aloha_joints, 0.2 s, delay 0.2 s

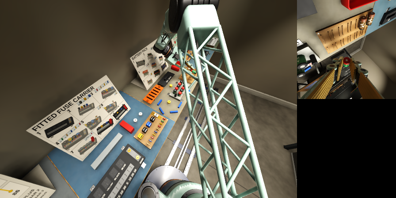R joints -41 58 75 -55 80 4, 859 364 967, 34 -78 -53, 76 -11 64, 25. Torso joints 92. Base. Camera 41 252 1513, 50 34 -80, 57 -82 0
[-0.720, 1.005, 1.304, -0.959, 1.403, 0.066, 0.14, 0.092, 0.000, 0.000, 0.000]

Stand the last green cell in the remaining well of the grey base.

[-0.772, 0.899, 1.577, -1.160, 1.265, 0.664, 0.09, 0.092, 0.000, 0.000, 0.000]
